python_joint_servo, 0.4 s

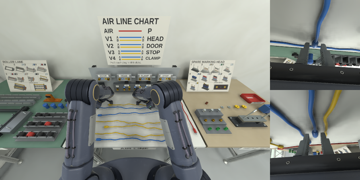R joints -34 56 -21 85 -46 75 134, 511 -190 24, 1 -73 -69, 100 1 0, 25. L joints -23 49 -31 90 -52 61 126, 518 347 23, -2 72 -69, -100 -2 0, 25. Torso joints 455. Base. Camera 58 0 625, 74 -1 -68, -1 -100 0
right.servo_j([-0.601, 0.980, -0.368, 1.486, -0.803, 1.306, 2.342])
right.gripper.move(0.025)
left.servo_j([-0.403, 0.859, -0.534, 1.575, -0.902, 1.069, 2.191])
left.gripper.move(0.025)
torso.move(0.455)
base.move(0.000, 0.000, 0.000)

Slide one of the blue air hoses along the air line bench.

right.servo_j([-0.603, 1.013, -0.378, 1.473, -0.804, 1.313, 2.367])
left.servo_j([-0.413, 0.885, -0.548, 1.588, -0.930, 1.050, 2.223])
